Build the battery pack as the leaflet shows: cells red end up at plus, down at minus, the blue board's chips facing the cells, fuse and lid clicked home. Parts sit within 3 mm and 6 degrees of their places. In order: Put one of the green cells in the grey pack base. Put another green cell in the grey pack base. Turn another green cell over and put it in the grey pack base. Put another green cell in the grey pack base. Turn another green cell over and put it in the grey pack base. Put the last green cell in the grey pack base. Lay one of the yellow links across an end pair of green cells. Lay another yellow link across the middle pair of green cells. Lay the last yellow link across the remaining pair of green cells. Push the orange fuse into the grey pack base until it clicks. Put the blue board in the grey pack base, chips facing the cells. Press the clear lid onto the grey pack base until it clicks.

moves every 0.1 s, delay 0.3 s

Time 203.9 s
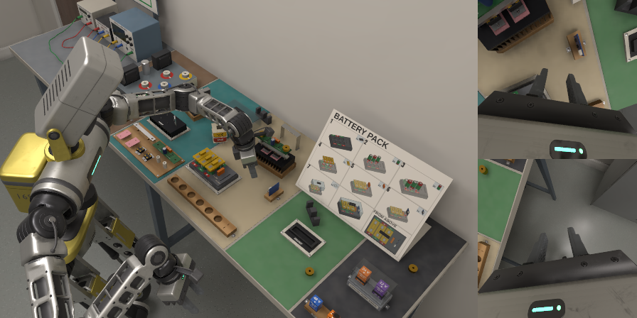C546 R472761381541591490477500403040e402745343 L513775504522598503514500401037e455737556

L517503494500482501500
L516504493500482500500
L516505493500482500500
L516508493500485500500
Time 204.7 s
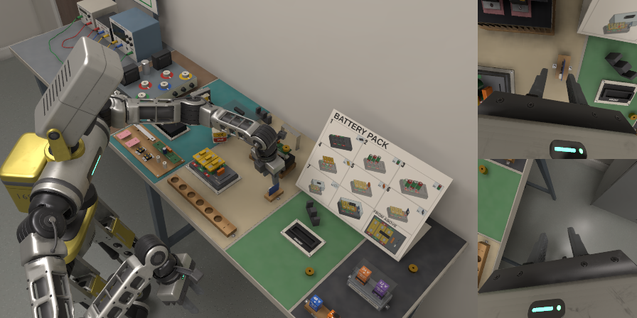C546 R472761381541591490477500403040e402745343 L529779498515598514564501423037e463735532

L504505503500500498482
L508512506
L506517505
L502516502
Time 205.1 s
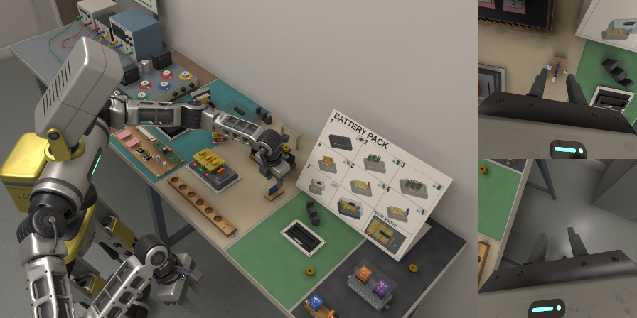C546 R472761381541591490477500403040e402745343 L530781497514598514567501426037e464735530

L500510500
L500504500
hold
hold
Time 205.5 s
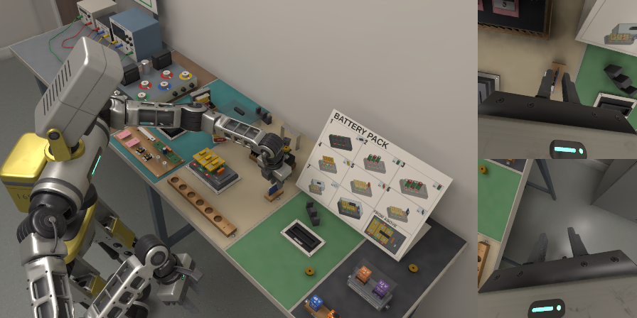C546 R472761381541591490477500403040e402745343 L532787499516598514567500426019e463738530

L500500500500500500480
hold
hold
L499500501500500500500
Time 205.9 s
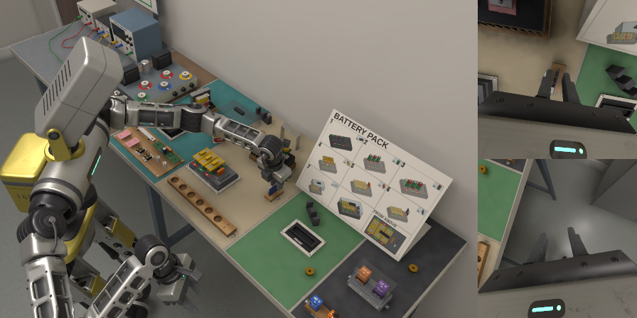C546 R472761381541591490477500403040e402745343 L532788499516598514567500426019e463738530

hold
hold
L499490501
L498480501
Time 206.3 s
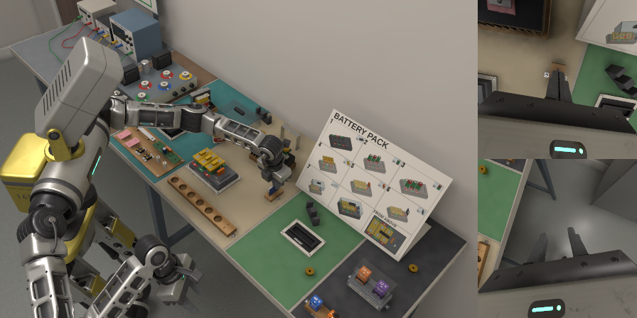C546 R472761380541591490477500403040e402745343 L533788499516598514567500425001e463738530

L491473504
L482473506
L471475509
L461479512
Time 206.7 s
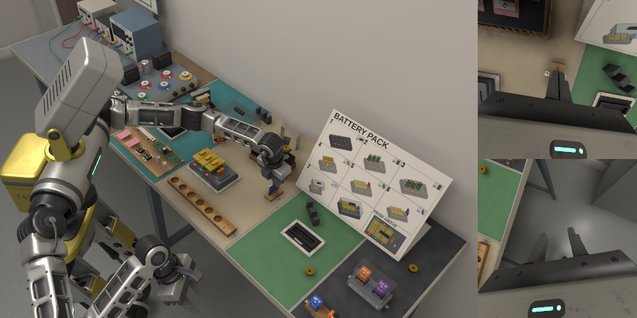C546 R472761381541591490477500403040e402745343 L532784499516598514567500426001e463736531

L456486514e485498542
L453492515e482491544
L452500515e481491540
L453506514
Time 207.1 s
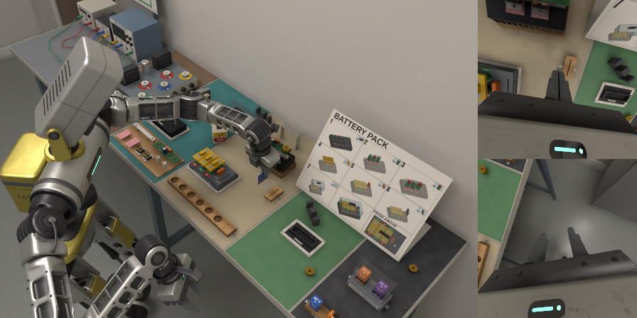C546 R472761381541591491477500403040e402745343 L518772503517598514567499425001e459734548

L459513512
L466517510
L477519507499500501500
L488518504
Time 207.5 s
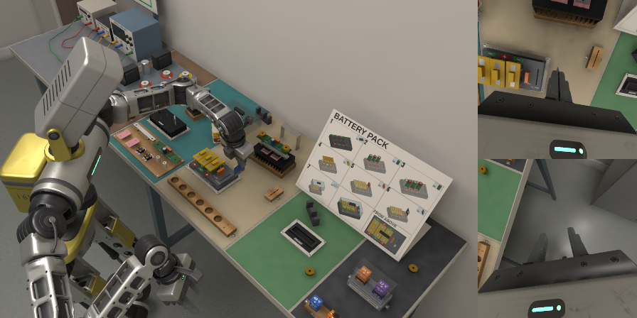C546 R472761381541591490477500403040e402745343 L501772509517598514567499425001e453733561

L495511502
hold
hold
L500500499
